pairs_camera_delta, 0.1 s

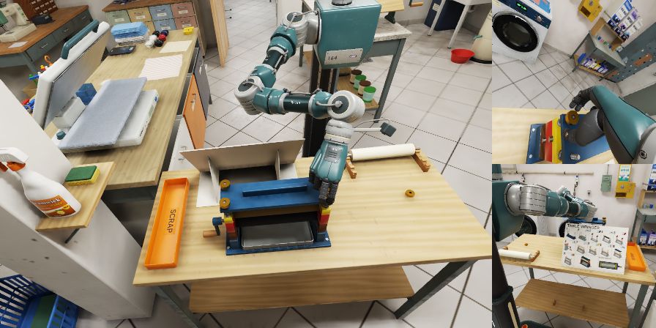R 222 75 672, 8 72 69, -46 64 -62, 42, tips 15 18 125, 23 75 126, 7 76 125, -10 40 66, -21 39 59. Base. Camera 1630, -10 -70 -71

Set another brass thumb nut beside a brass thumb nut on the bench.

position x=+0 y=+2 z=+2 grip=-10 thumb thumb_x=+0 thumb_y=+5 thumb_z=+0 index index_x=+0 index_y=-2 index_z=+0 middle middle_x=+0 middle_y=-5 middle_z=+1 ring ring_x=+0 ring_y=+0 ring_z=+0 little little_x=+0 little_y=+0 little_z=+0 | base forward=+0 left=+0 turn_left=+0.0
